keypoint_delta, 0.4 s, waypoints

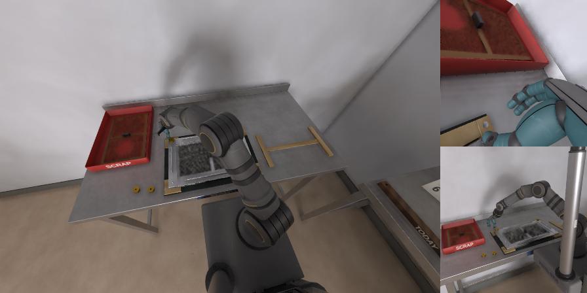R -276 590 506, -1 100 -1, -64 0 77, 44, tips 25 14 103, 20 70 105, 6 70 105. Base. Head -12 54. Camera 629, 0 81 58, 100 0 0

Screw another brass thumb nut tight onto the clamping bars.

R524503471505500498498500504t482496500i500500500m500500500 B500500500 E499500
